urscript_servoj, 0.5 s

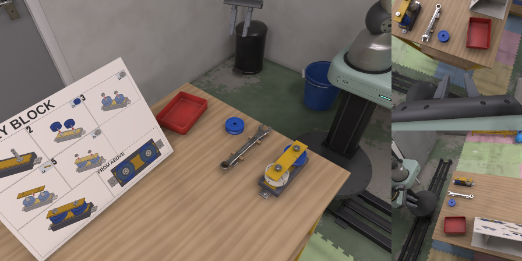R joints 59 11 11 110 27 52 92, 417 -299 210, 40 14 -90, 41 -91 4, 30. Torso joints 467. Camera 1095 220 662, -46 -52 -72, -70 71 -6
servoj([1.0247, 0.1918, 0.1915, 1.9176, 0.4719, 0.9145, 1.6011])
rq_move(185)
set_torso([0.467])

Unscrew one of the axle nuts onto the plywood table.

servoj([0.7603, 0.2360, 0.2931, 1.9097, 0.2558, 0.9129, 1.6925])
